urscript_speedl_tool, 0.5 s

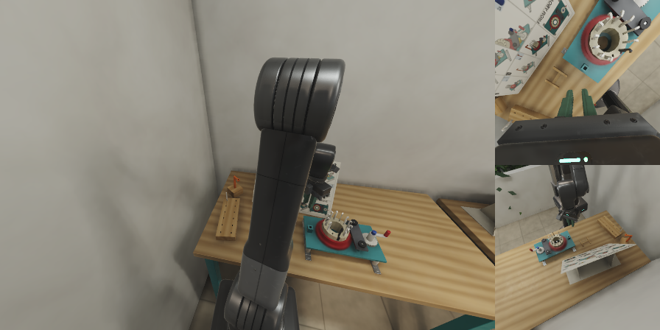R 245 514 472, 0 100 0, 49 -1 -87, 16. Base. Camera 1561, 0 57 82, 100 0 0

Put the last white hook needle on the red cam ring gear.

speedl(in_tool([-0.116, -0.195, 0.046, 0.01, 0.00, -0.60]), a=5)
rq_move(218)
set_base([0.000, 0.000, 0.000])
